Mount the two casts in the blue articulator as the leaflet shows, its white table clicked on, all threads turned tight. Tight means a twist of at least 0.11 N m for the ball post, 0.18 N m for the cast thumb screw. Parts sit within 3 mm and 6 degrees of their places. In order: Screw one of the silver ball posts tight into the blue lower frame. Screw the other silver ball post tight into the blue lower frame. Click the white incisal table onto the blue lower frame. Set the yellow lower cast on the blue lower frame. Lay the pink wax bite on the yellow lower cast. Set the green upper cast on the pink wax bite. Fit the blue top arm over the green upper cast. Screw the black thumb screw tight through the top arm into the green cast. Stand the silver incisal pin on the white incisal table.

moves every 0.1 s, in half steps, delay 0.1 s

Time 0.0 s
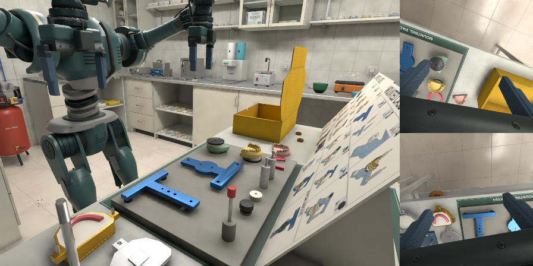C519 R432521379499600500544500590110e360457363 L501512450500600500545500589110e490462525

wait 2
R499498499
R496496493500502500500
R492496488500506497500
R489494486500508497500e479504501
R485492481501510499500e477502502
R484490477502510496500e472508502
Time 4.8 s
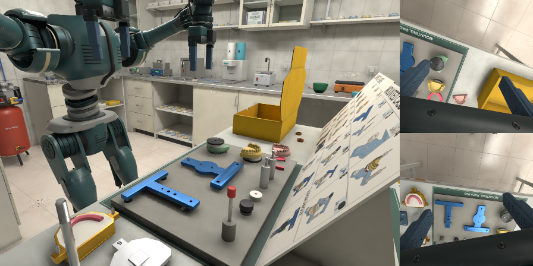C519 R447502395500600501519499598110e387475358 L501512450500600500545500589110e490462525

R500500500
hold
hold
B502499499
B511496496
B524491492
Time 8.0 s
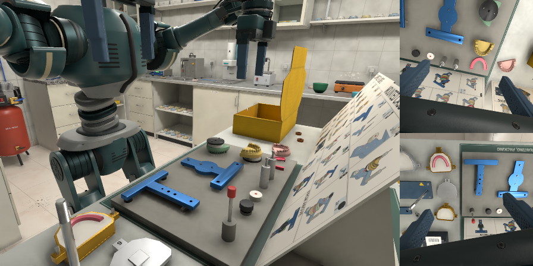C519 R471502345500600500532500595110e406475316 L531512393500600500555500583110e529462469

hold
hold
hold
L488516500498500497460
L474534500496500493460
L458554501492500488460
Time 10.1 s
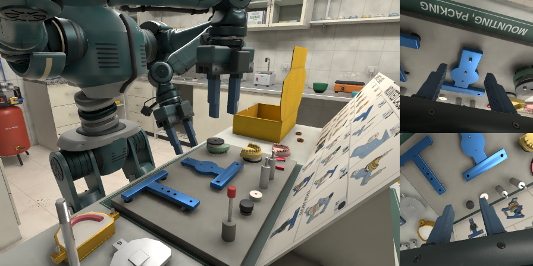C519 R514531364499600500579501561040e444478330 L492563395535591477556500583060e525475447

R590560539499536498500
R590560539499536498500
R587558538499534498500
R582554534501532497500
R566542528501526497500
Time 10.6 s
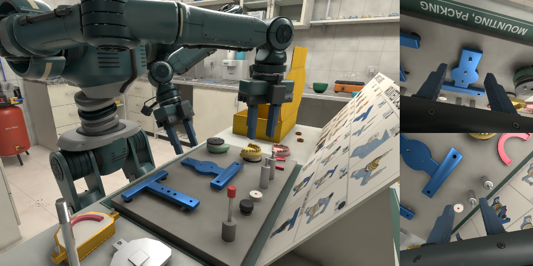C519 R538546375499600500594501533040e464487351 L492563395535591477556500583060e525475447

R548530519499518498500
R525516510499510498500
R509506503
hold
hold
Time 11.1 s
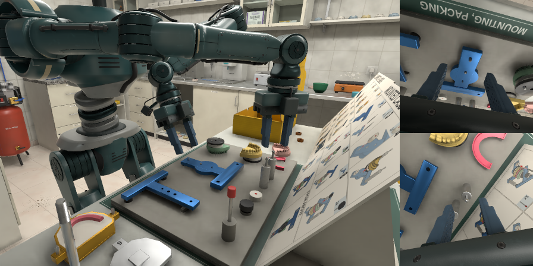C519 R546551378500600500598500521040e472493368 L492563395535591477556500583060e525475447

R501516502 L502514503
R501534504 L502530506
R499548503 L501538504
R500552500 L501536502
R500552500 L501530502
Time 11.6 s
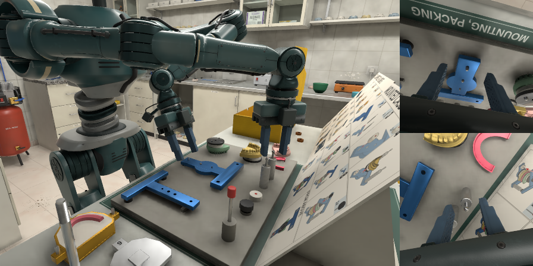C519 R546559379500600500598500521040e472496369 L492569396535591477556500583060e525478446

R500550500 L501524502501500502472
R500540500 L500514500
R500528500 L500506500500500500500
R500516500 L500500500
hold
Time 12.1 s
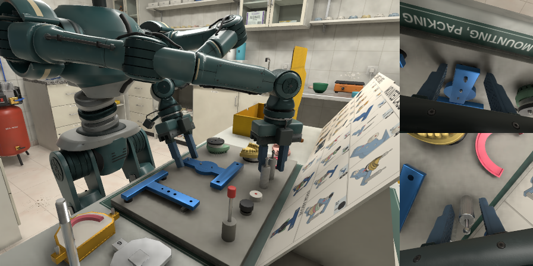C519 R546570379500600500598500521040e472503372 L492573396534591477556500583050e525482445

hold
R500498500500500500474
hold
hold
L500500500500500500494
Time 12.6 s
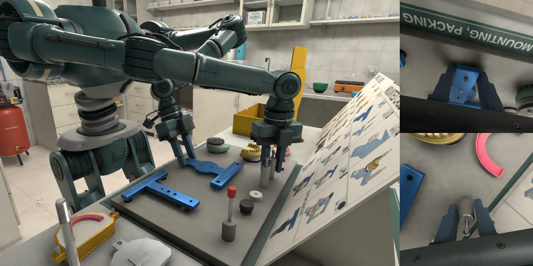C519 R546570379500600500598500522019e472503372 L492573396534591477556500583036e525482445

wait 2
R500498500500500500493
R500482500500500500504
R500466500
R500458500
R500462500
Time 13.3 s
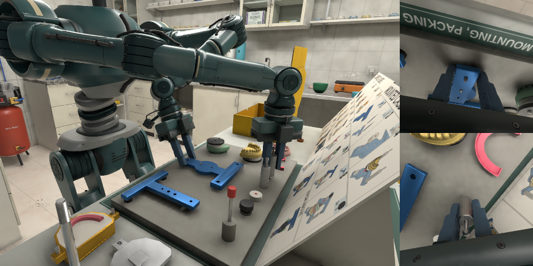C519 R546565379500600500598500522019e472500370 L492573396534591477556500583036e525482445

R500476500
R500490500
hold
hold
R482496512
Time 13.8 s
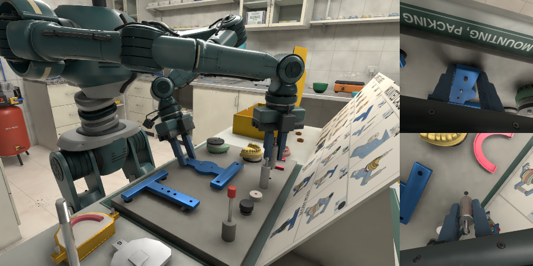C519 R546561379500600500598500521019e472498369 L492573396534591477556500583036e525482445

R460492526
R437488535
R423486543501500502500
R428488540
R444490532
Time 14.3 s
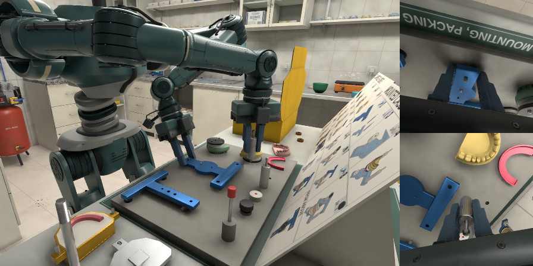C519 R532558387501600499598499522019e466494354 L492573396534591477556500583036e525482445

R468496516
R487498506
hold
hold
R503514501
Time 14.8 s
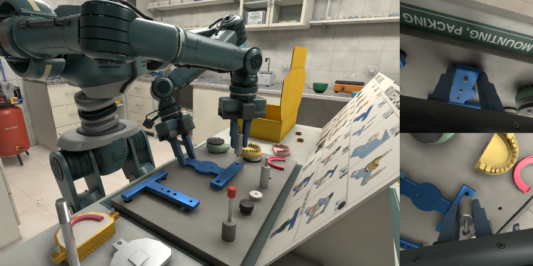C519 R526558390500600500598500522019e463492350 L492573396534591477556500583036e525482445

R503526501
R500528500
R500522500
R500518500
R500516500
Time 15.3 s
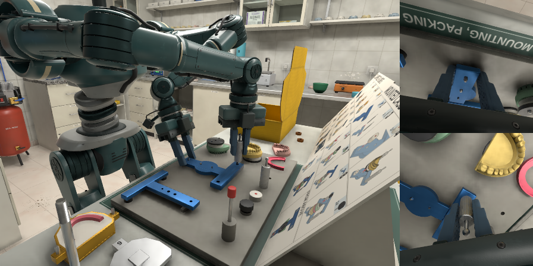C519 R527563390500600500598500522019e464495350 L492573396534591477556500583036e525482445

R500510500
hold
hold
R500504500500546500500
R500504500500590500500
R500504500500610500500
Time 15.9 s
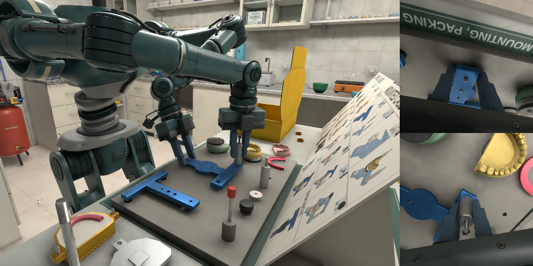C519 R527565390500600500600500510019e464496351 L492573396534591477556500583036e525482445

R500504500500612500500
R500504500500612500500
R500504500500610500500
R500504500500612500500
R500504500500612500500
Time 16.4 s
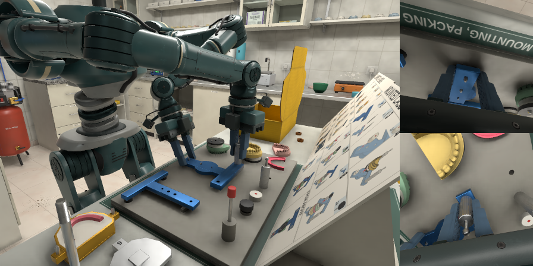C519 R526565390500600499553499415019e464496350 L492573396534591477556500583036e525482445

R503504501500610500500
R503504501500612500500
R502504499502612499500
R502504499502612499500
R502504499502612499500
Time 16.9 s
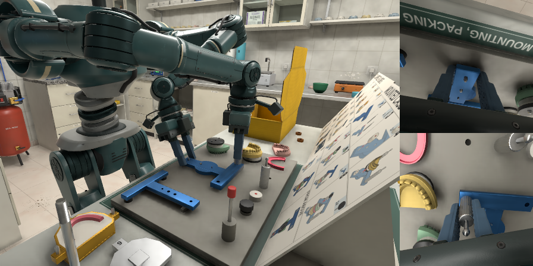C519 R526565390500600499456499410019e464495351 L492573396534591477556500583036e525482445

R502504499502612499500
R502504499502612499500e504490502
R502502499502612499500
R502502499502612499500
R502502499502612499500
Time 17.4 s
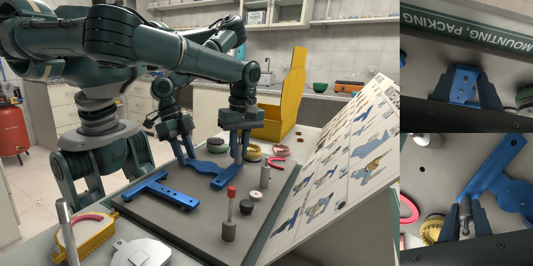C519 R526565390500600499402500480019e464494351 L492573396534591477556500583036e525482445

R502502499502610499500
R502502499502604499500
R502502499502566499500
hold
R502502499502504499500
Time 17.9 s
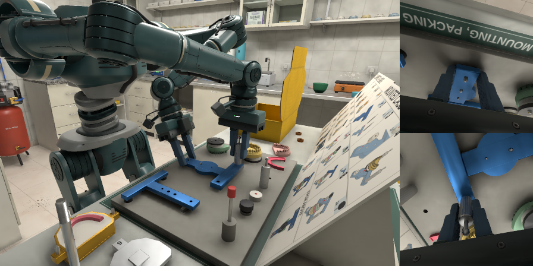C519 R527565390500600499423500563019e464493352 L492573396534591477556500583036e525482445

hold
R500504500502500499510
R500504500502498499508
R500502500
R500498500500500500500
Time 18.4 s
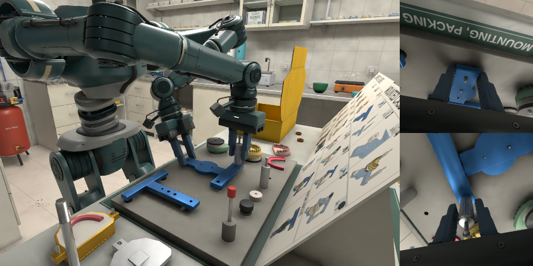C519 R527566390500600499424500565027e464493351 L492573396534591477556500583036e525482445

R500498500500494500500
R500500500500456500500
R500500500500418500500
R500500500500400500500
R502500499499396498500
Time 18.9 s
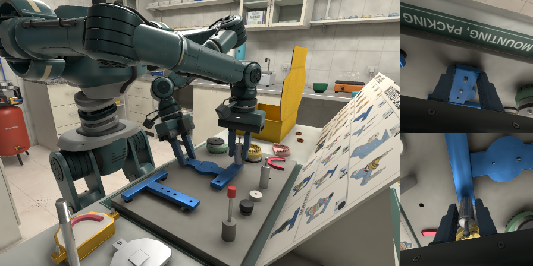C519 R527565390500600500405500530027e464494351 L492573396534591477556500583036e525482445

R500500500499394498500
R500500500500396500500
R500502500500396500500
R500502500500396500500
R500500500500394500500
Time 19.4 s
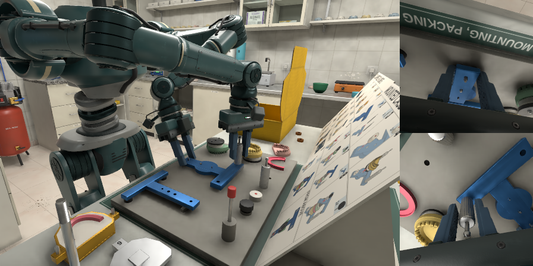C519 R527565390500600500421500439027e464495351 L492573396534591477556500583036e525482445

R500500500500394500500
R500500500499396498500
R500500500499396498500
R500500500500396500500
R500500500500396500500
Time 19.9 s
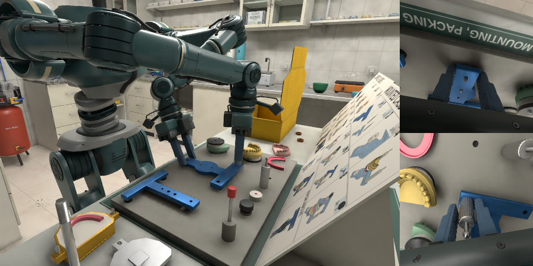C519 R527565390500600499496499400027e464496351 L492573396534591477556500583036e525482445

R500500500500396500500
R500500500500394500500
R500500500500396500500
R500500500500396500500
R500500500500396500500
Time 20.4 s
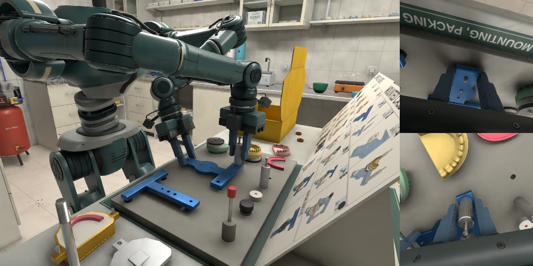C519 R527565390500600500586500448027e464497351 L492573396534591477556500583036e525482445

R500500500500396500500
R500500500500394500500
R500500500500394500500
R500500500500396500500
R500500500500396500500
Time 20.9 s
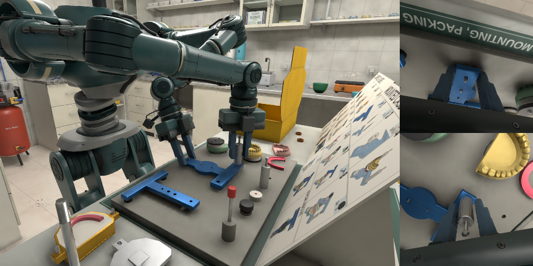C519 R527565390500600500591501541027e464497351 L492573396534591477556500583036e525482445

R500500500500396500500
R500500500500396500500e501494502
R500500500500396500500
R500500500500396500500
R500502500500396500500
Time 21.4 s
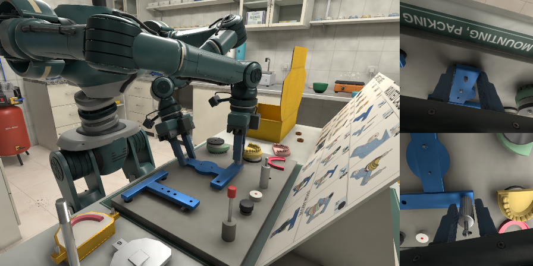C519 R527565390499600499518501598027e464497351 L492573396534591477556500583036e525482445

R500500500500402500500
R500500500500438500500
R500500500500476500500
hold
R500500500500500500487
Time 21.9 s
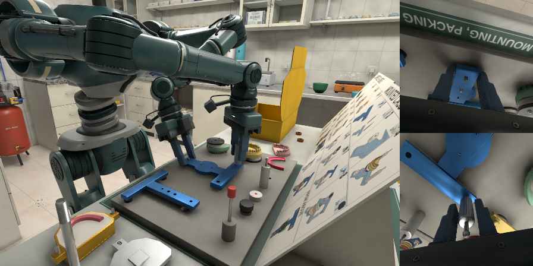C519 R527565390499600499462500593027e464497351 L492573396534591477556500583036e525482445

hold
hold
hold
R500500500500508500500
R500500500500544500493
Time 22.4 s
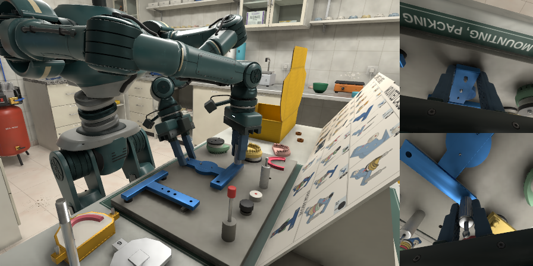C519 R527565390499600499463500593019e464497351 L492573396534591477556500583036e525482445

R500500500500582500504
R500500500500600500500
R500500500500604500500
R500500500500604500500
R500500500500606500500
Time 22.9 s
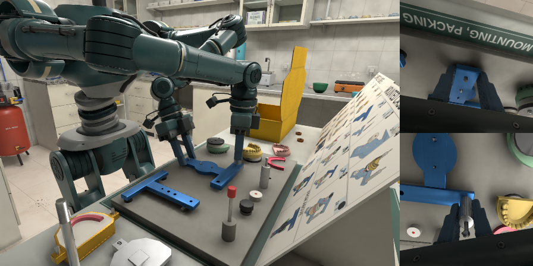C519 R527565390500600499539501592019e464497351 L492573396534591477556500583036e525482445

R500500500500604500500
R500500500500604500500
R500500500500606500500
R500500500500606500500
R500500500500604500500
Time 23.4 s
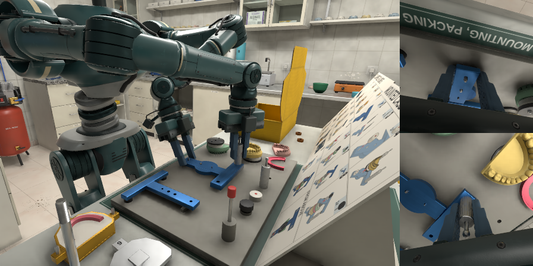C519 R527566390500600499596500529019e464497351 L492573396534591477556500583036e525482445

R501500502500604500500
R501500502500604500500e501492502
R501500502500604500500
R501500502500604500500
R501500502500606500500
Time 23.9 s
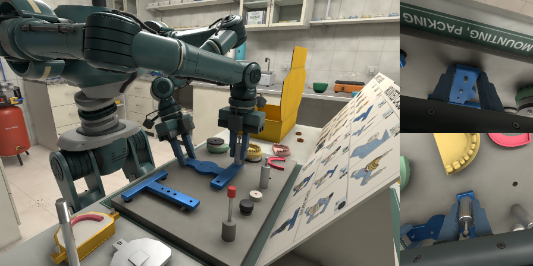C519 R526566390500600499572500431019e464496351 L492573396534591477556500583036e525482445

R503500501502604499500
R503500501502604499500
R502500499500606500500
R502500499500606500500
R502500499502606499500
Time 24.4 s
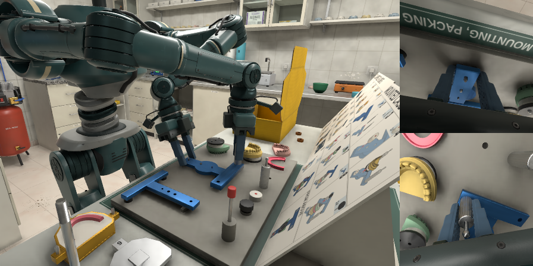C519 R526566390500600499494499400019e464496351 L492573396534591477556500583036e525482445

R502500499502604499500
R502500499500604500500
R502500499500606500500
R502500499502604499500
R502500499500604500500
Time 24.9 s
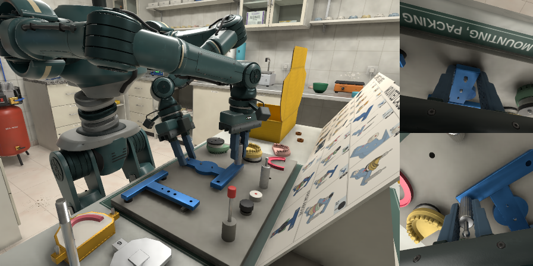C519 R527566390500600499414499448019e464495351 L492573396534591477556500583036e525482445

R502500499500604500500
R502500499502606499500e499488498
R502500499502604499500
R500500500500598500500
R500500500500564500500
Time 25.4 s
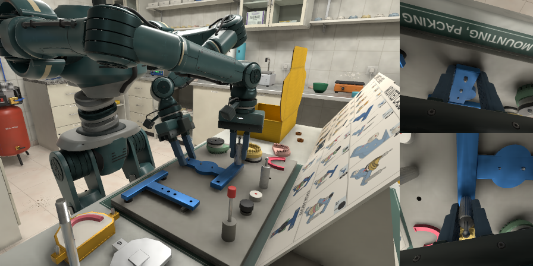C519 R527566390500600499409500541019e464494351 L492573396534591477556500583036e525482445

hold
hold
hold
R500500500500500500510
R500500500500500500508
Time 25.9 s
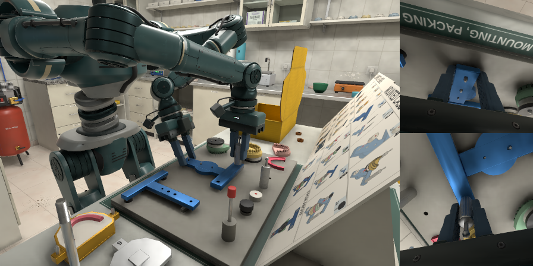C519 R527566390500600499424500564019e464493352 L492573396534591477556500583036e525482445

hold
hold
R500500500502476499500
R500500500500436500500
R500500500500406500500
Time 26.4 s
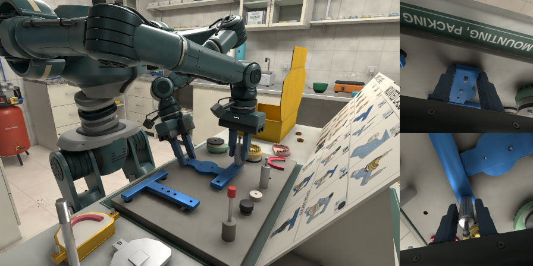C519 R527566390500600500420500560027e464494351 L492573396534591477556500583036e525482445

R500500500500398500500
R499500498500396500500
R500500500500396500500
R500500500500394500500
R500500500499394498500
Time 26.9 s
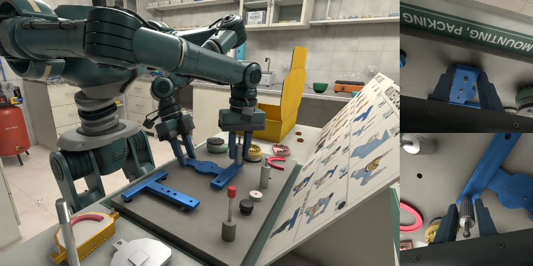C519 R527566390500600500404499473027e464495351 L492573396534591477556500583036e525482445

R500500500499394498500
R500500500500396500500
R500500500500396500500
R500500500500396500500
R500500500500394500500
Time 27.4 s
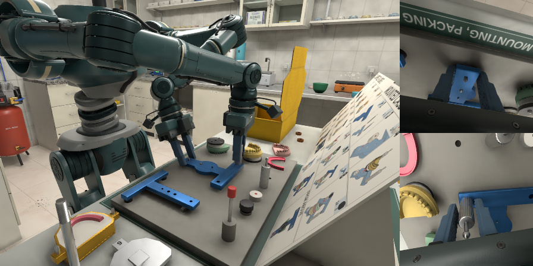C519 R527566390500600499468499405027e464496351 L492573396534591477556500583036e525482445

R500500500500394500500
R500500500500394500500
R500500500500396500500
R500500500500396500500
R500500500500396500500
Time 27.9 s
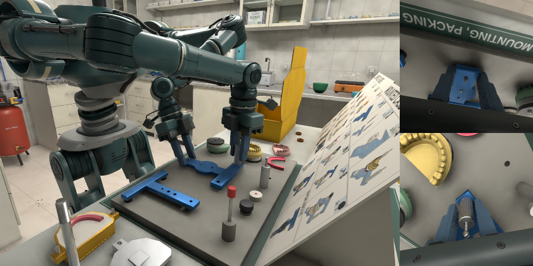C519 R527566390500600499560500420027e464496351 L492573396534591477556500583036e525482445

R500500500500396500500
R500500500500394500500
R500500500500394500500
R500500500500396500500
R500500500500396500500
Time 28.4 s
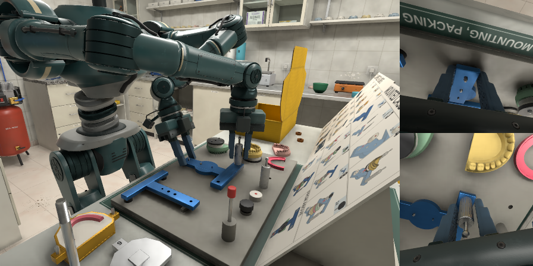C519 R527566390500600499600500504027e464497351 L492573396534591477556500583036e525482445

R500500500500396500500
R500500500500396500500
R500500500500396500500
R500500500500396500500
R500500500500394500500
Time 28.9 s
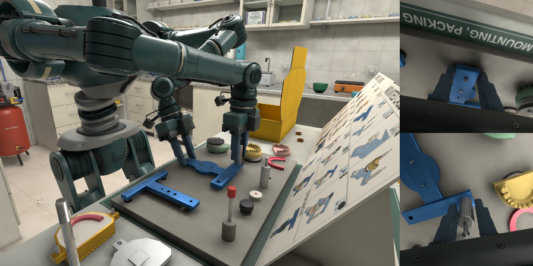C519 R527566390500600499554501584027e464498351 L492573396534591477556500583036e525482445

R500500500500396500500
R499500498500396500500
R499500498500418500500
R500500500500460500500
R501500502500490500500
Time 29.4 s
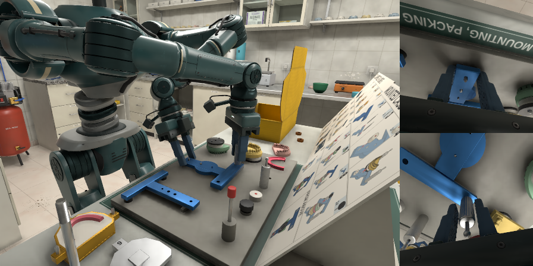C519 R527566390500600500467500594027e464498351 L492573396534591477556500583036e525482445

hold
R500500500500500500487
hold
hold
hold
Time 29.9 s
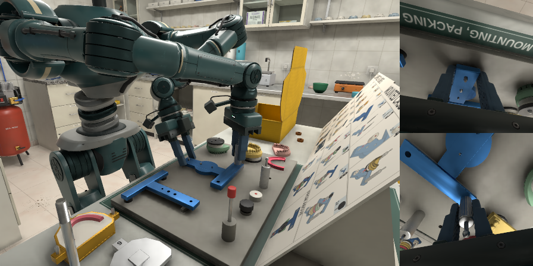C519 R527566390500600500462500593019e464498351 L492573396534591477556500583036e525482445

R499500498500524500500
R499500498500564500493
R500500500500594500504e500492500
R500500500500604500500
R500500500500604500500
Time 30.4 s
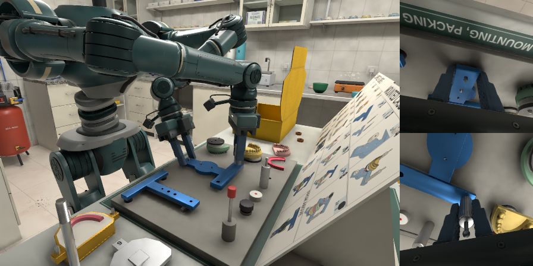C519 R527566390500600500502500600019e464497351 L492573396534591477556500583036e525482445

R500500500500604500500
R498500501500606500500
R498500501500604500500
R500500500501604502500
R500500500500604500500
